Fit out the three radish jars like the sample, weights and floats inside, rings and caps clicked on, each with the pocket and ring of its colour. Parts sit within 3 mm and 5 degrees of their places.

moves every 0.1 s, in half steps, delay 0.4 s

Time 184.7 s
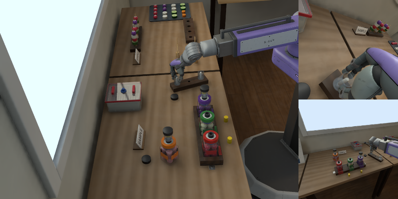C539 R513749593500600500441500581024t515527622i524566623m506567623r492529569l484531560e557698577

R499452407
R503452398i498489497r500500497
R509454397
R513458396
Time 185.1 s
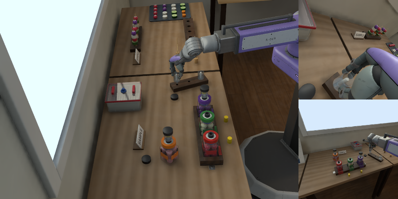C539 R512740586500600500442500581024t515527622i524566623m506567623r492529566l483531557e556691573

R519462395
R523462396
R531462396
R536464398
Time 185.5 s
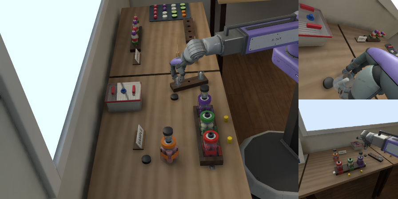C539 R513730565500600501442500581024t515527622i524566623m506566623r492529565l483531556e555683556

R542468398
R548470399
R553472404
R558476408
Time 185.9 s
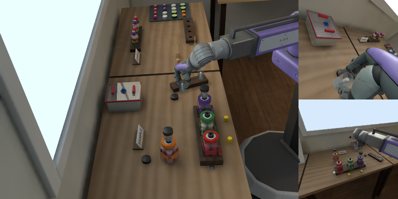C539 R518723544500600501442499581024t515527622i524566623m506566623r492529564l483531556e558676538

R560484411t503518494
R557492424
R546502444
R532514465
